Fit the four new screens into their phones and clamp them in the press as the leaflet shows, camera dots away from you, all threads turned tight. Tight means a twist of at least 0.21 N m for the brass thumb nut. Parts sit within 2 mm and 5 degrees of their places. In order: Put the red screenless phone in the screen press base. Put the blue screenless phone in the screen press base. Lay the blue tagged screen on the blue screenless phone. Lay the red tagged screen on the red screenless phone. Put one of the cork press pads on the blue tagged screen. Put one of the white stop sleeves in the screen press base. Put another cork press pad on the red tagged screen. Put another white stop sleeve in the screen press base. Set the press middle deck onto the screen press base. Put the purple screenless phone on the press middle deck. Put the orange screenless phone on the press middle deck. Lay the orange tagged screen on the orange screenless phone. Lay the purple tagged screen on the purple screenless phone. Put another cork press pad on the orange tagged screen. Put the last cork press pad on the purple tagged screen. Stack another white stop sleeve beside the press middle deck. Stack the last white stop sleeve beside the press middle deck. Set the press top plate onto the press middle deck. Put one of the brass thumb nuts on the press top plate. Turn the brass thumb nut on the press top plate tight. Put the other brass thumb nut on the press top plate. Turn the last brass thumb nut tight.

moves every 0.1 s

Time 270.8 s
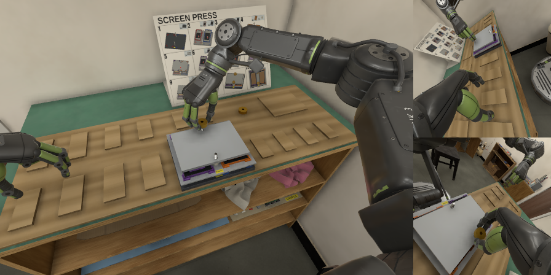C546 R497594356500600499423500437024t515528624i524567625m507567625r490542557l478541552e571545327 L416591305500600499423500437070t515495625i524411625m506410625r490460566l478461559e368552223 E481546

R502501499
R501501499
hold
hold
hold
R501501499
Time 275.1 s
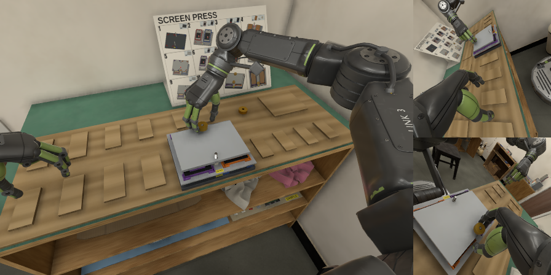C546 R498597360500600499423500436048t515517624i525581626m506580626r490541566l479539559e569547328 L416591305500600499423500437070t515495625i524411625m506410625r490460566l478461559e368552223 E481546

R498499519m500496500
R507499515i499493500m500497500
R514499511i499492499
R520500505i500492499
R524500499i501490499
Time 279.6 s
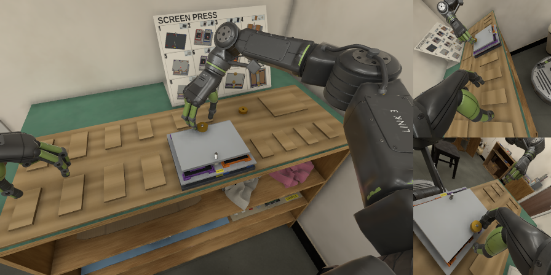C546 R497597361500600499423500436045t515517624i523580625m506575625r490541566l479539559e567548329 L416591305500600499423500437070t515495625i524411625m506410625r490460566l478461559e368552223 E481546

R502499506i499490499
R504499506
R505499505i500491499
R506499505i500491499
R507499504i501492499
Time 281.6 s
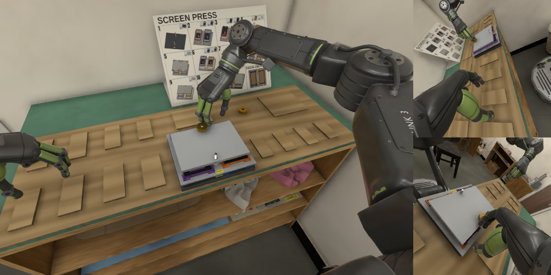C546 R506597365500600500422500437044t515517624i524576625m506576625r490541566l479539559e571548328 L416591305500600499423500437070t515495625i524411625m506410625r490460566l478461559e368552223 E481546

R504499493
R504499492
R504500492
R504500493i500501500m501503500
R504500493i499497500m501505501
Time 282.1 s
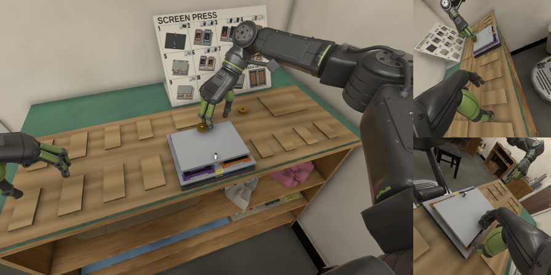C546 R508597362500600500422500437044t515517624i525580625m506573624r490541566l479539559e575547327 L416591305500600499423500437070t515495625i524411625m506410625r490460566l478461559e368552223 E481546

R503500492m501506501
R502501492
R501501492i500499500m501507502
R501501492i500499500m501508502
R501501492m501509502
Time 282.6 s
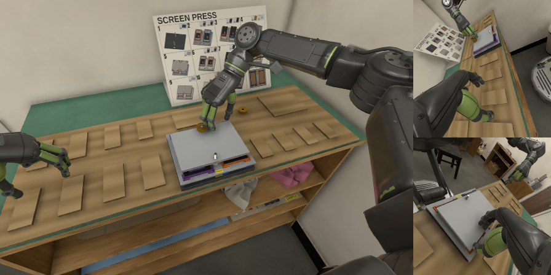C546 R509597360500600500422500437043t515517624i524577625m506573624r490541566l479539559e578547326 L416591305500600499423500437070t515495625i524411625m506410625r490460566l478461559e368552223 E481546

R500501492m501510502
R498501492
R497500492m501509502
R497500492m500509502
R496500493e501496499
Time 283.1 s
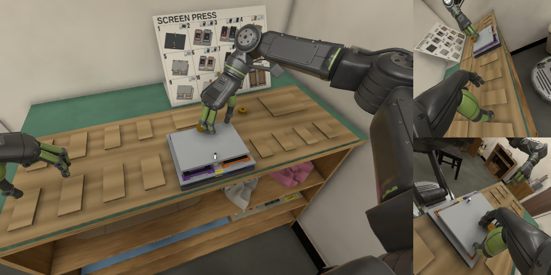C546 R509597356500600500423500437045t515517624i524576625m508579626r490541566l479539559e580548325 L416591305500600499423500437070t515495625i524411625m506410625r490460566l478461559e368552223 E481546

R495500494
R495499495m499502500
R496499495
R496499496m498499500
R495499497m499498499
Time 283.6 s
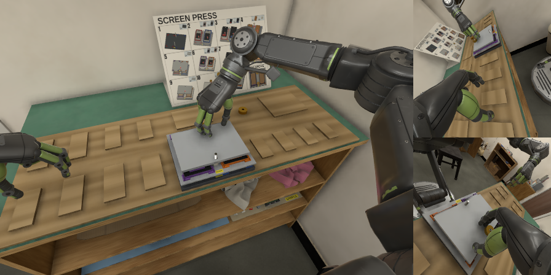C546 R506598354500600500423500437047t515517624i524576625m506582626r490541566l479539559e579547325 L416591305500600499423500437070t515495625i524411625m506410625r490460566l478461559e368552223 E481546

R494499498m499496499
R494499498m499496499
R495499500m499496499
R495499501
R495499503m500497500
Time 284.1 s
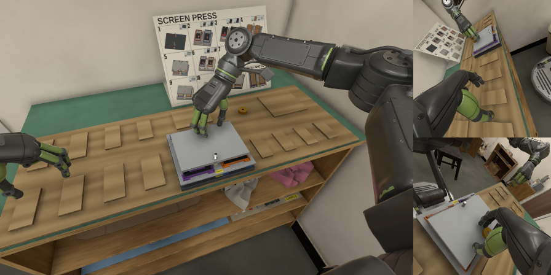C546 R504598354500600499423500436045t515517624i524576625m506578625r490541566l479539559e577547326 L416591305500600499423500437070t515495625i524411625m506410625r490460566l478461559e368552223 E481546

R495499504
R496499505m499496500
R497499505m499495499
R498499505m499494499
R498499505m499493499
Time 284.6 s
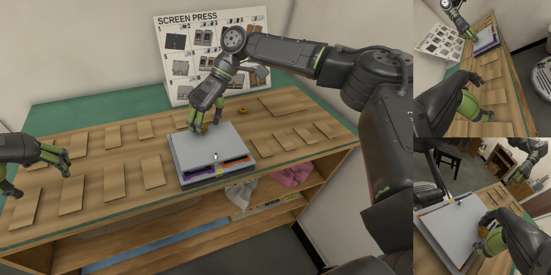C546 R501598356500600499423500436046t515517624i524576625m507580626r490541566l479539559e574547327 L416591305500600499423500437070t515495625i524411625m506410625r490460566l478461559e368552223 E481546

R497499506m499492498
R497499504t500503500i500498500m500496499
R498499500t501509499i499495499m500495498r500500498l500500499
R498499498t501515497i499491498m500493498r500500497l500500497
R497499497t501514497m500493498r500500497l501500497
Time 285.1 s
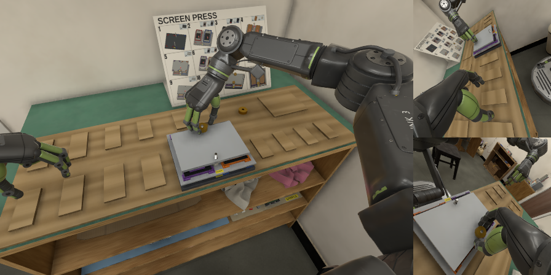C546 R499598356500600500423500436030t516529623i524572625m506574624r490541564l479539557e572547328 L416591305500600499423500437070t515495625i524411625m506410625r490460566l478461559e368552223 E481546

R496498497t499493501i500501501m500499501r500500502l500500502
R497498498t499488502i500504501r500500502l500500502
Rt499488502m500503501r500500502
Rt500496501m500501500r500500501l500500501
hold
Rt500501500
Ri500499500
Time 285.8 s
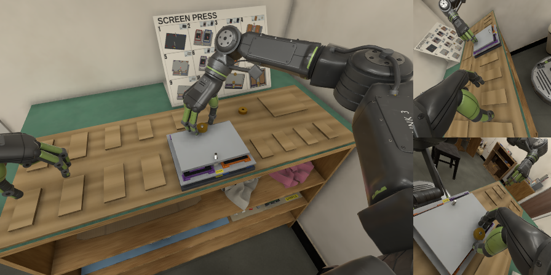C546 R497598356500600500423500437042t515518625i524575625m506575625r490540566l478539560e571547328 L416591305500600499423500437070t515495625i524411625m506410625r490460566l478461559e368552223 E481546

Rt500510500i500492500m500492500
Rt500513500i500488500m500488500
Rt500509500i500491500m500491500
R501499500500501500500t501510497i499495498m500496498r500500499l501500499
Rt502523491i498490496m500490495r500500497l501500497
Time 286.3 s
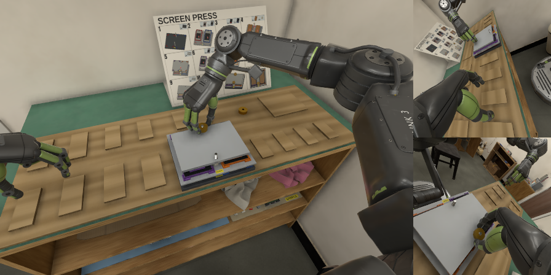C546 R497598356500600500423500437027t515526625i524567626m506567626r490540566l478539560e571547328 L416591305500600499423500437070t515495625i524411625m506410625r490460566l478461559e368552223 E481546

R501499500500501500500t504535484i498484494m499485492
R501498499500503500500t504533486m499484493r500500497l501500497
R500498499500508500500t504533486i498482494m499482493r500500497l501501497e507495497
R500498499500512500500r500500497
R501498499500516500500r500500497l500500498
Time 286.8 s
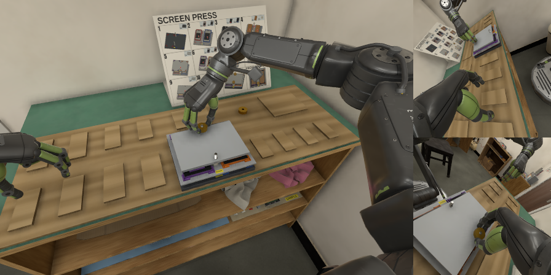C546 R497598356500600499416500446023t515529624i525566625m506567625r490540561l479540555e574546327 L416591305500600499423500437070t515495625i524411625m506410625r490460566l478461559e368552223 E481546

R501498499500519500500r500500497l500500498
R501498499501520500500
R501498499501519501500
R501498500500519501500r500501498l500501499e514493493
R501498500500520500500
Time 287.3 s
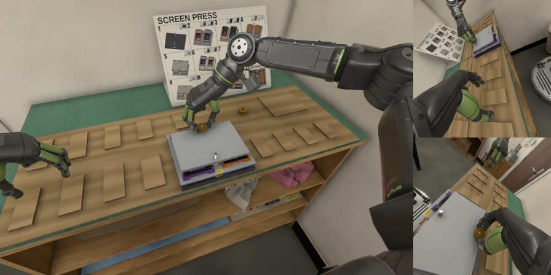C546 R497598356500600499402500478023t513529624i525566625m506567625r490540558l479540552e582544323 L416591305500600499423500437070t515495625i524411625m506410625r490460566l478461559e368552223 E481546

R501498500500520500500
R501499500500520500500t507533486r499501499l500501499
R501499500501520500500e507487494
R501498500501519500500
R501499500500519500500t507533486r500502499
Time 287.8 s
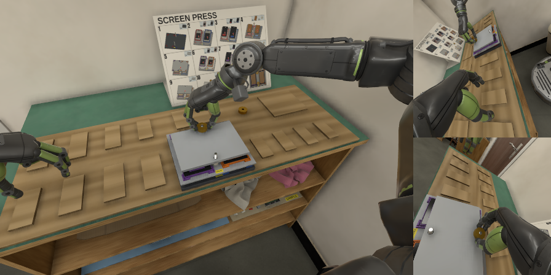C546 R498598356500600500401500515023t514529624i526566625m506567625r490542556l478542551e587538320 L416591305500600499423500437070t515495625i524411625m506410625r490460566l478461559e368552223 E481546

R501499500500520500500
R501499500500520500500
R501499500500520499500i495482494
R502499499500520499500
R502499500500520500500e498492498
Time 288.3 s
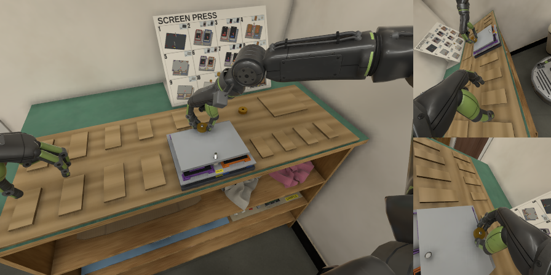C546 R498598356500600500413500550023t514529624i524567625m505567625r490543556l478542551e588531318 L416591305500600499423500437070t515495625i524411625m506410625r490460566l478461559e368552223 E481546

R502499500500520500500
R502499500500520499500
R502499500500521499500
R502499500500521499500
R502499500500520499500
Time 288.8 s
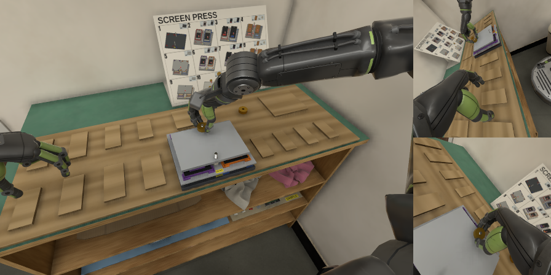C546 R498598356500600500434500575023t514529624i524567625m506566625r490543556l478542551e585528318 L416591305500600499423500437070t515495625i524411625m506410625r490460566l478461559e368552223 E481546

R503499500500520500500
R503499500500521500500t508534486
R503499500500521499500
R503499500500520499500
R503499500500519499500e482493504
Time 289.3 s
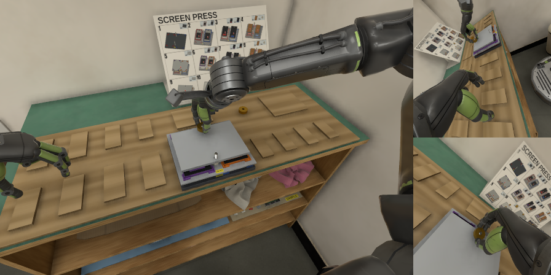C546 R498598356499600500468500595023t514529624i524567625m506566625r490543556l478542551e579526320 L416591305500600499423500437070t515495625i524411625m506410625r490460566l478461559e368552223 E481546

R503499500500514499500
R503499500500510499500
R504499500499508499500
R504499500499508499500t510533486
R503499500500508499500
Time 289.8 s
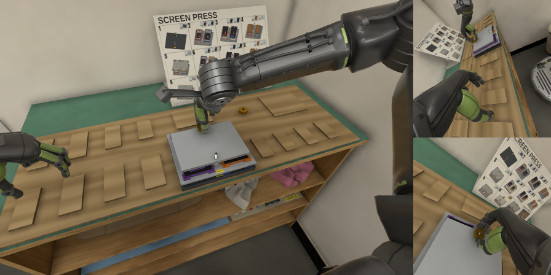C546 R498598356500600500486500599023t513529624i524566625m506566625r490543556l478542551e574524321 L417591305500600499423500437070t515495625i524411625m506410625r490460566l478461559e368552223 E481546

R503499500500508499500
R503499500500508499500
R504499500500508499500
R504499499499508500500
R504499499499508500500
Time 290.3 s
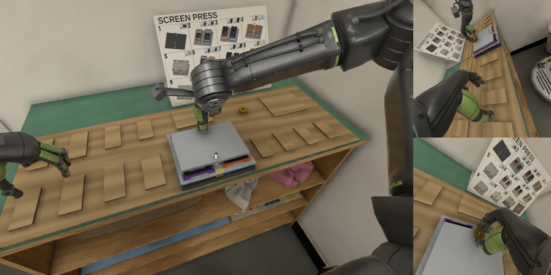C546 R498598356500600500498500600023t514529624i524566625m506566625r490543556l478542551e571524322 L417591305500600499423500437070t515495625i524411625m506410625r490460566l478461559e368552223 E481546

R503499499500508499500
R503499499500508499500
R503499499499507499500e492496500
R504499499499508499500
R504499499500508499500
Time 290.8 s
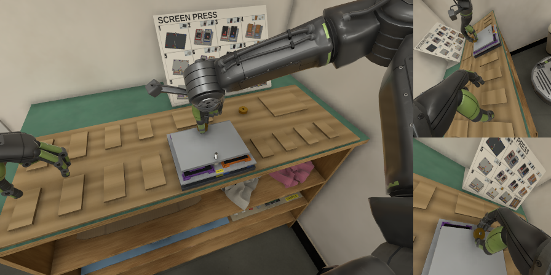C546 R498598355500600500510500599023t514529624i524566625m506566625r490543556l478542551e567523322 L417591305500600499423500437070t515495625i524411625m506410625r490460566l478461559e368552223 E481546

R503499499500508499500
R504499499499508499500
R504499499499508500500
R504499499499508499500
R503499499500508499500t511533486m500484493
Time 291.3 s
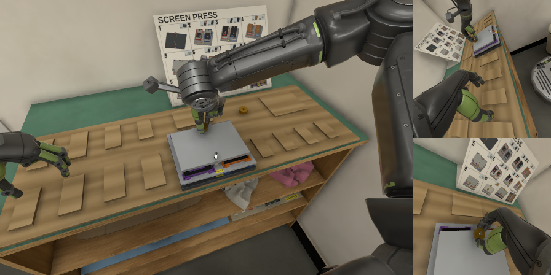C546 R498598355500600500522500598023t513529624i524566625m506566625r490543556l478542551e564522323 L417591305500600499423500437070t515495625i524411625m506410625r490460566l478461559e368552223 E481546

R502499499500498501500
hold
R502499499500499500500
hold
hold
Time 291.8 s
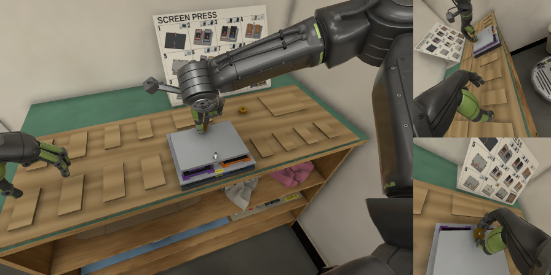C546 R497598356499600501520499598023t514528624i524566625m507566625r490543556l478542551e565523323 L416591305500600499423500437070t515495625i524411625m506410625r490460566l478461559e368552223 E481546

R502499500499498499500t507522493i498488497m499489496
R502499501499495499500t502505499i499497499m500497499
R502499501499495499500t500499500i500501500m500501500
R502499500500496499500t500497500i500504500m500504500
R501499500500497500500t500494499i500507500m500507500r500499501l500500501
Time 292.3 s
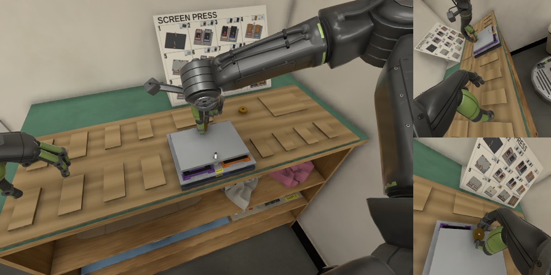C546 R498597356501600500513500599028t514525624i524568625m507568625r490543556l478542551e566523323 L416591305500600499423500437070t515495625i524411625m506410625r490460566l478461559e368552223 E481546

R501498499500498500500t500490499i500511500m500509500r500498504l500500503
R501490499t501492500i500505500m500506500r500499503l500499503
R501482499500499500500t501497500r500498506l501498505
R501480499r500500504e503489494
R501482499t500502500r500500504l500500503
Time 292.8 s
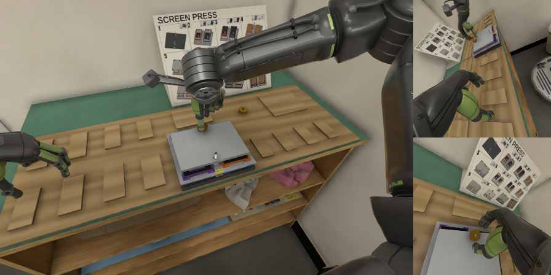C546 R498592356501600500510500599045t515517624i524576625m507576625r490541562l479540557e568520321 L416591305500600499423500437070t515495625i524411625m506410625r490460566l478461559e368552223 E481546

R500489500r500500502l500500502
Rr500500502l500500502
R501499499
R501499499r500499501
R502499500500499500500r500499501l501499501
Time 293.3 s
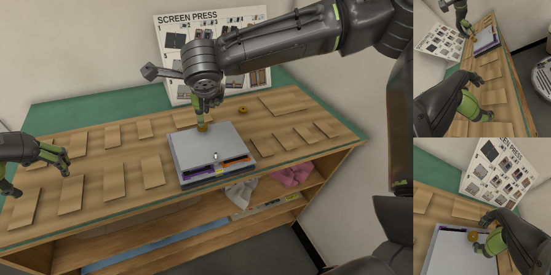C546 R498589356501600500510500599043t515518624i524576625m507576625r490541565l478540559e568519320 L416591305500600499423500437070t515495625i524411625m506410625r490460566l478461559e368552223 E481546

R507499505500493500500t500505500i500498500m500497500l501500500
R514500512500485501500t500500501i499500500m499500500
R521500518500478501500t500507500i500497500m500497500r500500499l500500499
R525500522500473501500t500499500i500499500m500500501r500500501l500499500
R526500524500471501500m500499500r500500501e538516489
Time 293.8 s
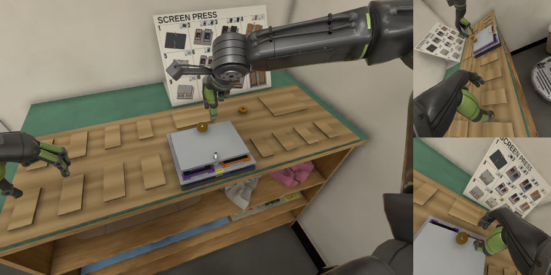C546 R505589363501600499480501598036t515522624i524573625m506574625r490540565l479539559e582525318 L416591305500600499423500437070t515495625i524411625m506410625r490460566l478461559e368552223 E481546

R525500524500470500500i500501500m500501500l500500501
R525499524500470500500
R525499524500470501500
R525499524501470501500
R525499523501470500500e507527503
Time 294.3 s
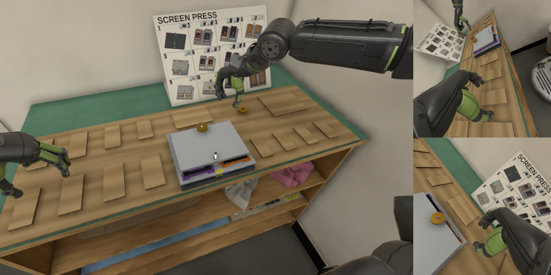C546 R518590377500600499431501572040t515519624i524574625m506575625r490540566l479539560e595535314 L416591305500600499423500437070t515495625i524411625m506410625r490460566l478461559e368552223 E481546

R525500523500471500500e499524507
R525501523500470500500
R520500520501470500500
R517503516501471501500
R513510512501481500500
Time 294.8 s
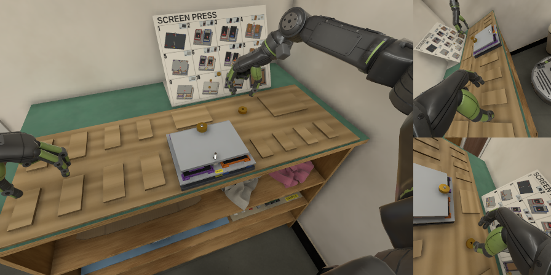C546 R529590388499600499403500526040t515519624i524574625m506575625r490540566l479539560e589545320 L416591305500600499423500437070t515495625i524411625m506410625r490460566l478461559e368552223 E481546

R510518508501492500500
R506522504
R503524501
R501521499
R500516499
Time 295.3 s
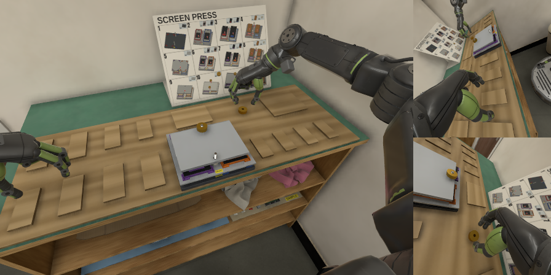C546 R532601391499600499402499519040t515519624i524574625m506575625r490540566l479539560e587551322 L416591305500600499423500437070t515495625i524411625m506410625r490460566l478461559e368552223 E481546

R500509499e498502502
R500503499e498499502
R500499499e499498501
R500499499
hold
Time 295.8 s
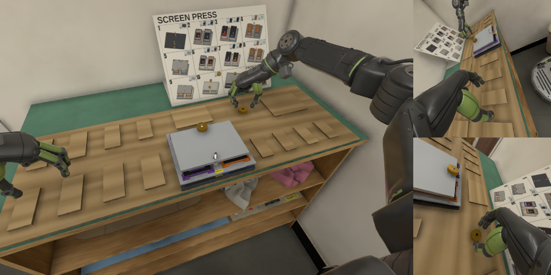C546 R532605391499600500402500519040t515519624i524574625m506575625r490540566l479539560e587551322 L416591305500600499423500437070t515495625i524411625m506410625r490460566l478461559e368552223 E481546

hold
hold
R499506499500499500500
R499512498t500506500i500495500m500494500
R499513498t500512500i500488500m500488500
R500509499t500505500i500494500m500495500
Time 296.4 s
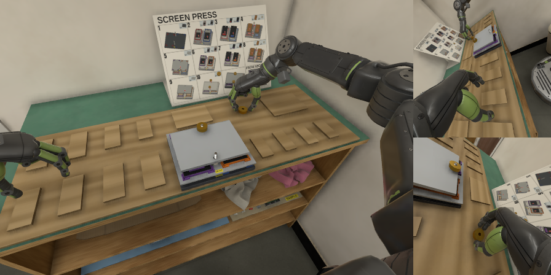C546 R532609391500600499402500518029t515525624i524569625m506569626r490540566l479539560e587553322 L416591305500600499423500437070t515495625i524411625m506410625r490460566l478461559e368552223 E481546

Rt500505499m500498499r500500499l500500499
Rt501512497i499498499m500496498r500500497l501500497
Rt501514497i499496499m500495498
Rt501512497r500500497l501501497
Rt501513497i499494499m500492498r500500497l501500497
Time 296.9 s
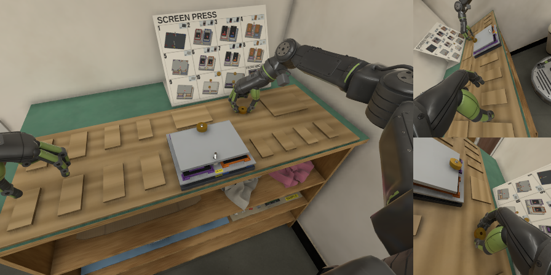C546 R532610391499600500402500519025t515527624i523567625m506568625r490540563l479539557e587554322 L416591305500600499423500437070t515495625i524411625m506410625r490460566l478461559e368552223 E481546

Rr500500497l500500498
Rr500500497l500500498
Rr500500497l500500498
R500498499
R500491499r500501498l500501498
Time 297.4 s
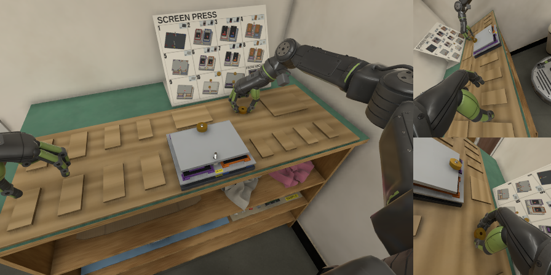C546 R532610391499600500402500518025t515527624i523567625m506567625r491540559l479539553e587554322 L416591305500600499423500437070t515495625i524411625m506410625r490460566l478461559e368552223 E481546

R500481499
R500470499
R500464498r499501499l500501499
R499461496t501514496i500494498e501482498
R497464491500498500500t501516496i499493498m499492497r500501499l500501499e502481497
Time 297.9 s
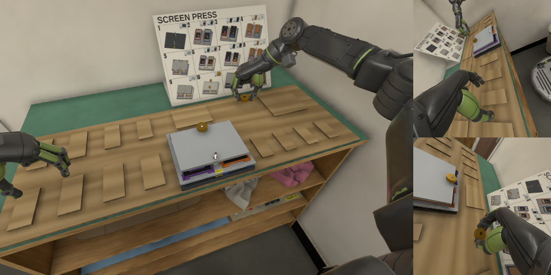C546 R532595390499600500402499518025t515527624i524566625m506567625r490541557l478541551e588548321 L416591305500600499423500437070t515495625i524411625m506410625r490460566l478461559e368552223 E481546

R491476478500491500500t501518495i499492498m499491497r500501499e506489495
R486488465500484500500t501519494m500490496
R483495456500481500500m500490496r500501499
R481497453500481500500i499491497
R481499452500481500500
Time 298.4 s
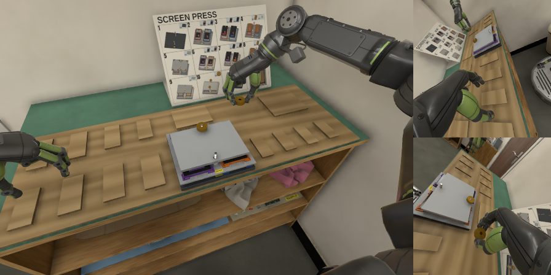C546 R524589372500600500400500492024t515528624i524567625m506567625r490543556l478542551e593545318 L416590305500600499423500437070t515495625i524411625m506410625r490460566l478461559e368552223 E481546

R480499452499480500500e505497496
R481499452499480500500
R480499452499480500500
R481499452499481500500
R481499453499481501500
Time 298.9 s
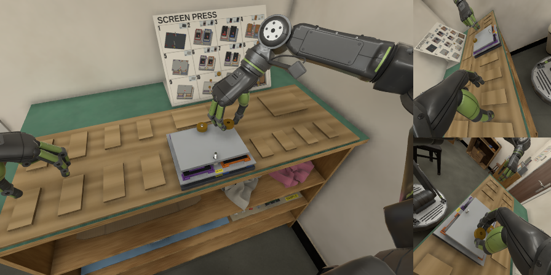C546 R515589349501600500409501460024t515528624i524566625m506567625r490543556l478542551e594544317 L416591305500600499423500437070t515495625i524411625m506410625r490460566l478461559e368552223 E481546

R483499455500481501500
R485500461500483500500e493496504
R490503475499490500500
R495506489
R499505496
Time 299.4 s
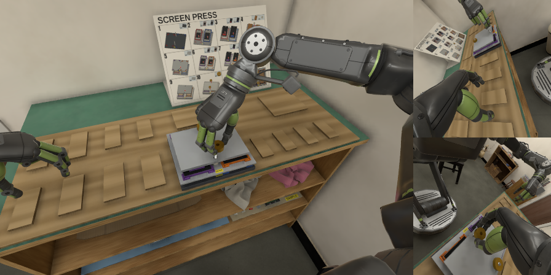C546 R507590330501600500423500437024t515528624i524566625m506567625r490543556l478542551e592544319 L416591305500600499423500437070t515495625i524411625m506410625r490460566l478461559e368552223 E481546

R501502498
hold
hold
hold
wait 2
R501500499501499500500
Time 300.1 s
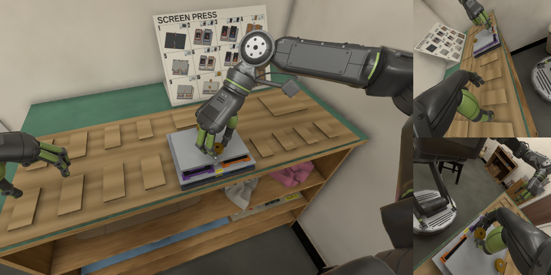C546 R507591330500600500422500437024t515528624i524566625m506567625r490543556l478542551e592545319 L416591305500600499423500437070t515495625i524411625m506410625r490460566l478461559e368552223 E481546

R501501499
R500502499
R500502499500500501500
R499502499
R499502500
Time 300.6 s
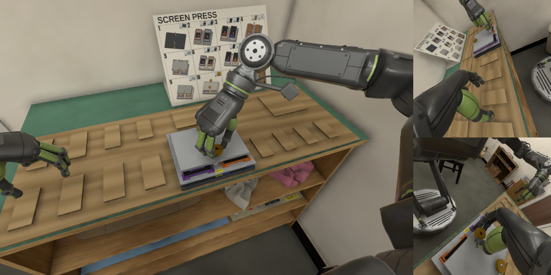C546 R507593330500600500423500436024t515528624i524566625m506567625r490543556l478542551e592545319 L416591305500600499423500437070t515495625i524411625m506410625r490460566l478461559e368552223 E481546

R498502500
hold
R500501499
R501501499
R501502499
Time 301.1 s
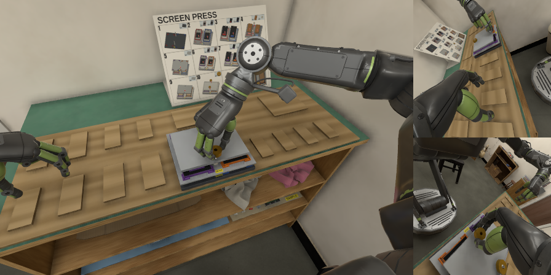C546 R506594330500600500423500436024t515528624i524566625m506567625r490543556l478542551e591546319 L416591305500600499423500437070t515495625i524411625m506410625r490460566l478461559e368552223 E481546

hold
R501501499
hold
hold
hold
R500501499
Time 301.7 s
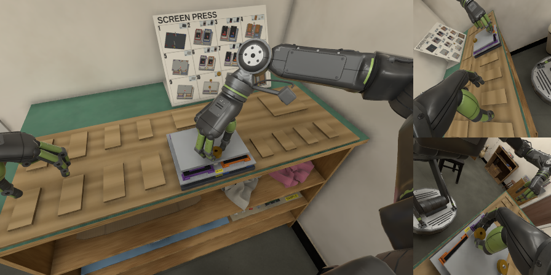C546 R506595330500600500423500436024t515528624i524566625m506567625r490543556l478542551e591546319 L416591305500600499423500437070t515495625i524411625m506410625r490460566l478461559e368552223 E481546

R500503499
R500504499
R501503500t501514496i499494498m500493497
Rt500505499i500498499m500497499
R500500499t500499500i500501500m500501500
R500499499t500497500i500503500m500503500
